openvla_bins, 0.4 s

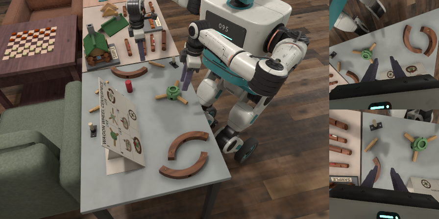R -118 -282 1223, 5 64 77, 20 75 -64, 48. L 84 -112 1014, -15 64 75, 5 76 -64, 45. Base. Camera 910, -5 -64 -77

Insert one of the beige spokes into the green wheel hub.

128 122 172 130 156 163 80 126 134 167 132 151 182 89 128 128 128
